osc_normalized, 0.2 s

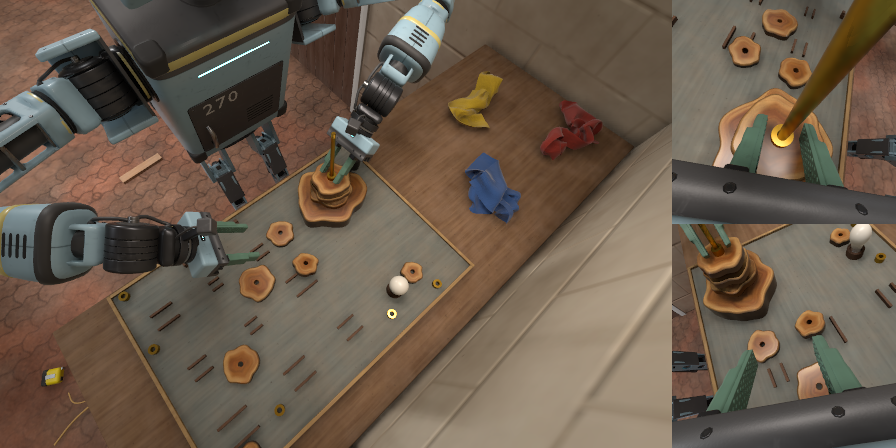R 429 -203 186, 17 69 -71, 97 -23 1, 58. L 390 57 145, 7 -71 -70, -99 -10 0, 35. Base. Camera 706 -228 794, -29 29 -91, 64 76 4

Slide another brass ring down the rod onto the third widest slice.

[0.061, -0.084, -0.167, -0.001, 0.001, 0.284, -0.78, 0.001, 0.006, 0.003, 0.007, -0.012, 0.001, 0.35, 0.000, 0.000, 0.000]
